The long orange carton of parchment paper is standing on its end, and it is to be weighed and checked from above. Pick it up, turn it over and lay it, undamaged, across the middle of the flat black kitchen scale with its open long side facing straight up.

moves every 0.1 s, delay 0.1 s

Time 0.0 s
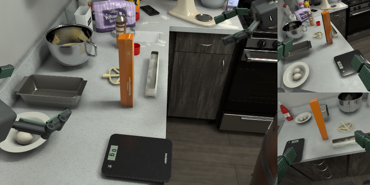C540 R571601457412547505505499600138e708606453 L453586355529541587580539455138e490600247

hold
R495500500500500499500
R487501499500500498460
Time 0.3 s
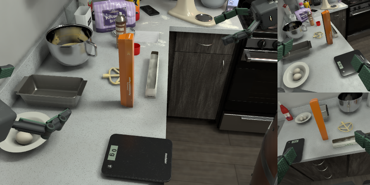C540 R570601457412547505505499600138e708606453 L453586355529541587580539455138e490600247

R472503499500500495460
R455505498499500493460 L500500500
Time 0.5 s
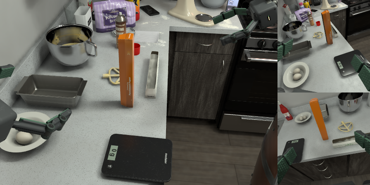C540 R567601456413548505505499600133e704605455 L453586355529541587580539455138e490600247

R441506498499500490463
R433507497499500489500
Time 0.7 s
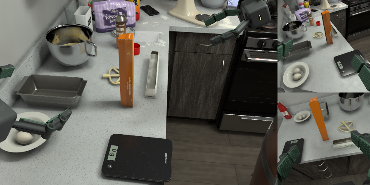C540 R558603456415553504505499600117e692604461 L453586356529541587580539455138e490600247

R430507496500500488500
R428507496500501488500
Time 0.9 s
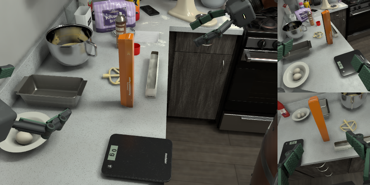C540 R546604456419558504505500600098e678602465 L452586356529541587580539455138e490600247

R428507496500501487500
R428507496499501488500
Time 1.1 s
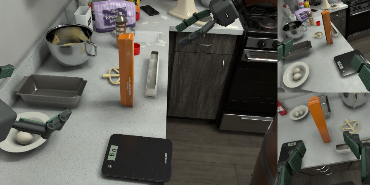C540 R534605456423564504505500600096e662600467 L453586356529541587580539455138e490600247

R433506496499500489500
R441506496499500490500
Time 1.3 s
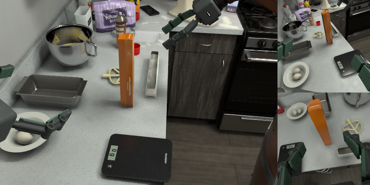C540 R522606455428569503505500600096e648596467 L452586356529541587580539455138e490600246

R456504497500500493500
R472503499500501495500
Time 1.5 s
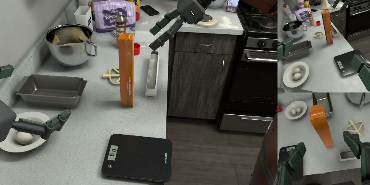C540 R514607454432573503505501600096e638593466 L452586355529541587580539455138e490600246

R486501500
hold
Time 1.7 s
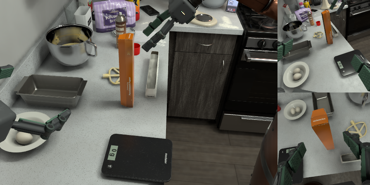C540 R510608454434575503505500600096e634592465 L452586355529541587580539455138e490600247

hold
hold
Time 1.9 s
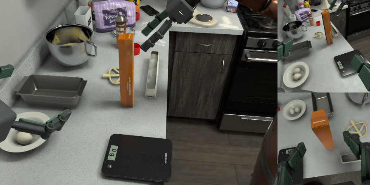C540 R510607454434575504506500600096e633592465 L453586355529541587580539455138e490600247

R500501500500500501476
R495506500
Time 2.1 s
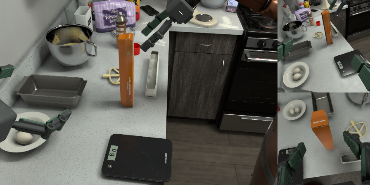C540 R510608454433574504506500600096e633592465 L452586355529541587580539455138e490600247

R489512501
R478524501
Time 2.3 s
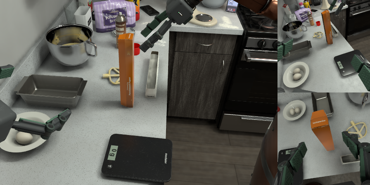C540 R509609454433574503506500600084e632593464 L453586355529541587580539455138e490600247

R469533502
R465539501
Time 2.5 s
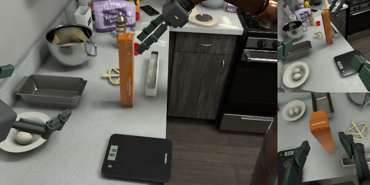C540 R504614455433574503505500600072e629595463 L453586355529541587580539455138e490600247

R466536501
R474528501
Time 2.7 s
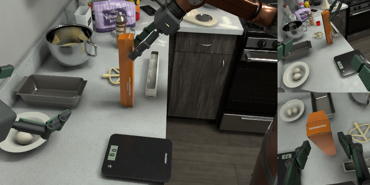C540 R498621455433574503505501600072e625597460 L452586355529541587580539455138e490600247

R483519501501501500473
R491510501
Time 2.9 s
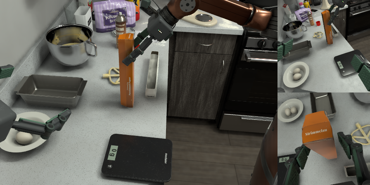C540 R494624455433574503505500600072e622599459 L452586356529541587580539455138e490600247

R496505501
hold
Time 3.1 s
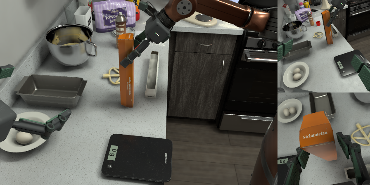C540 R493626455433575504506500600060e621599458 L452586355529541587580539455138e490600247

hold
hold
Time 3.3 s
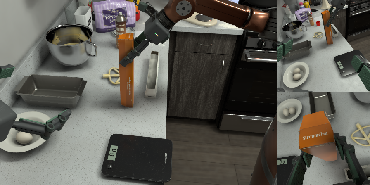C540 R493626455433574504506500600047e621599458 L452586355529541587580539455138e490600247

R501500500500500500496
hold
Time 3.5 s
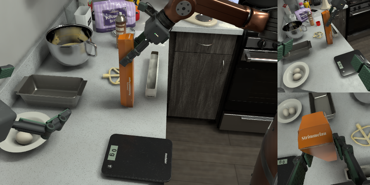C540 R493626455433574505506500600047e621599458 L452586355529541587580539455138e490600247

hold
hold
hold
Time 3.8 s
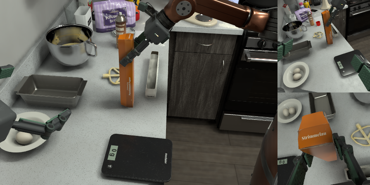C540 R493626455433574504506500600047e621599458 L452586355529541587580539455138e490600247

hold
R500493500 L505503507498502500500
R500485499500499500500 L510506515496504500460
R501473495500498501500e498492501 L519512528492507501460
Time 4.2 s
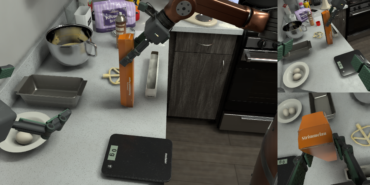C540 R493625455434575504506500600047e621598459 L453586356530542586580539454138e490599248

R504466488500495502500 L527517540489510501460
R509467475500490505500 L534522549487513501460
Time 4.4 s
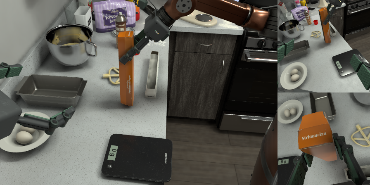C540 R493621455433574504505500600047e621597459 L456588361533546583578537449127e487597251

R512471463501485507500 L537524554486514501460
R515479453501481509500 L538525556485515501468
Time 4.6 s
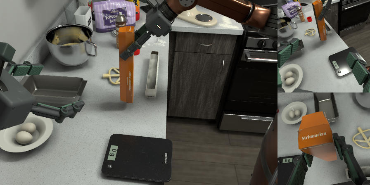C540 R494615450431572500499499600047e622597459 L462592370539552576573533440109e483595259

R516483447501478510500 L539525556485515501500
R517485444500477510500 L539526557484515501500
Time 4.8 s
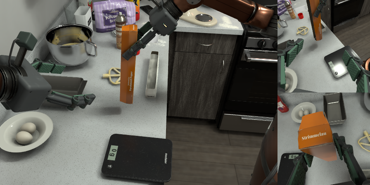C540 R497612442428569493488498599047e625599460 L468597379545558567567527431091e478594269

R517487443501476510500 L538525556485514502500
R516487446501478509500 L537524554485514502500
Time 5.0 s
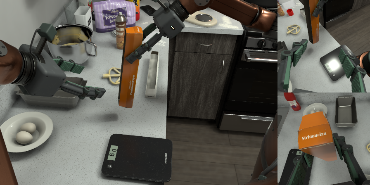C540 R499610433425565484476496597047e627603460 L474601388551564558561521423082e475594282

R515488451501480509500 L533521548487512502500
R512491462500484507500 L526516537490510501500
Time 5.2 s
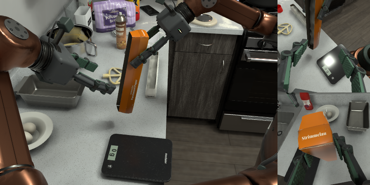C540 R502608424425561475464494593047e628605459 L480605397555569547554515417082e474593294

R508493474500489505500 L518510525493506501500
R505496485 L510505513
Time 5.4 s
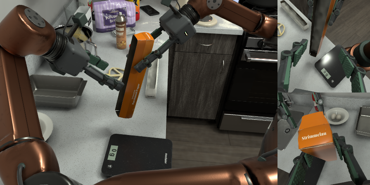C540 R504606418425558468456492589047e629607459 L485608403557572540549510413082e473593302

hold
R501499497500499500500
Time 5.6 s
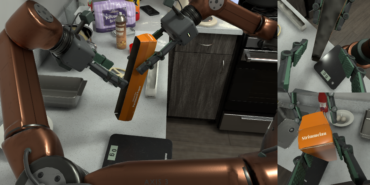C540 R504606416425557466453491588047e629607459 L486609406557573537547508412082e474593304

hold
hold
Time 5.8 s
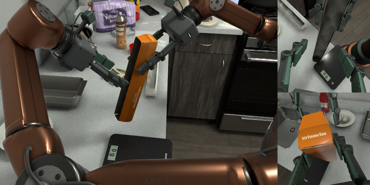C540 R504606415425557465453491588047e628607459 L486609406557573537547508412082e473593304

hold
L504505502500500500488
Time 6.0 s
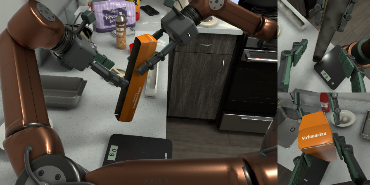C540 R504606415426557465453492588047e628607459 L486609406557573538548508412082e473593304

L510512506
R501499500 L519524512
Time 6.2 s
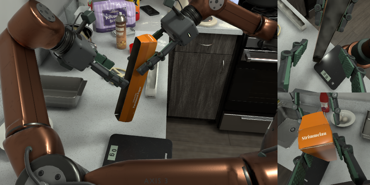C540 R504606415426557465453492588047e628607459 L487610406557573538548508412080e474594304

L526532517
L528534518
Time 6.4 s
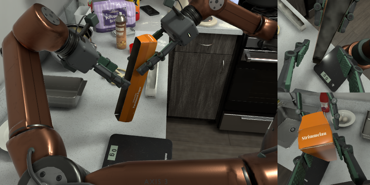C540 R504606415426557465453492588047e628607459 L490614408557573537547508412070e474597305

L525531516
L518521511
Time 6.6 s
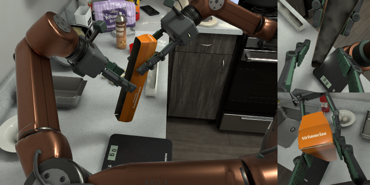C540 R504606415426557465453492588047e628607459 L495620411557573537547508412070e475600306

L510513506501500500475
L505505503
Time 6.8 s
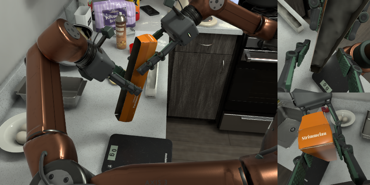C540 R504606415426557465453492588047e628607459 L497623413557573537547508412070e476602307

L503503501
hold
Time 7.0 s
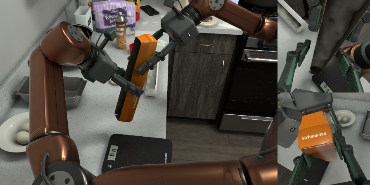C540 R504606415426557465453492588047e628607459 L498624413557573538547508412061e476602307

hold
hold
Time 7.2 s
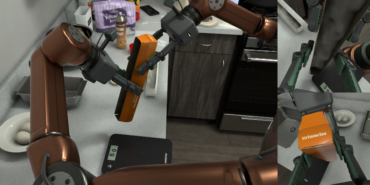C540 R504606415426557465453492588047e628607459 L498625414557573538547509412047e476602307

L501499500500500500496
hold
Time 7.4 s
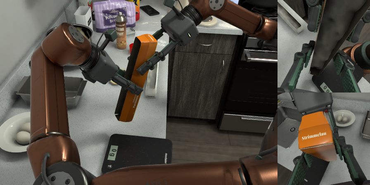C540 R504606415426557465453492588046e628607459 L498625414557573538547509412047e476602307

hold
hold
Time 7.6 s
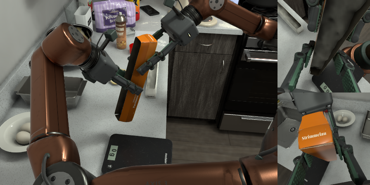C540 R504606415426557465453492588046e628607459 L498625414557573538547509412047e476602307

hold
hold
L501499500
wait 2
R501500500500500500540
R501499500500500500540
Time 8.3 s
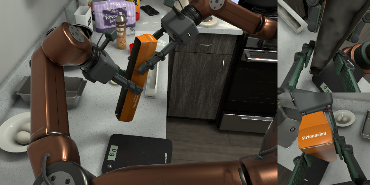C540 R504606415426557465453492588046e628607459 L498624414557573538547509412047e476602307

R502499500500500500540
R503498501500500500540
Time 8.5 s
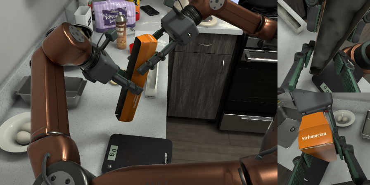C540 R504606415426557465453492588055e629607459 L499625414557573538547509412047e476602307

R508494503500500500537
R515489507 L501499499499500500500
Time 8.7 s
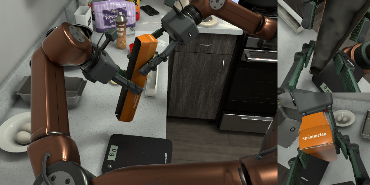C540 R505605415426557465453492588072e629607459 L499625414557573538547509412047e476602307

R527479513e519496508 L501501497498499501500
R539471518e528493512 L502503495495497503500
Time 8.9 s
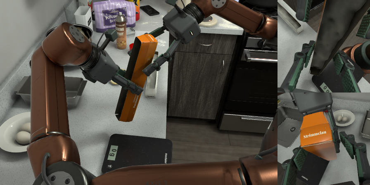C540 R507604417426557465453492588090e632606460 L499625414557573537547508412047e476602307

R549468523 L503507492491493506500
R555470527 L504511489487491508500
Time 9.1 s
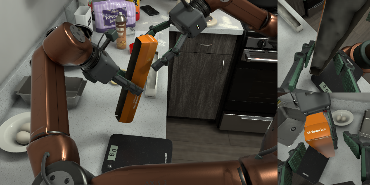C540 R514599420425557466453491588096e637605463 L499625413555575536549506413047e475601306

R560477531 L505514486485489509500
R562483533 L505516484483488510500
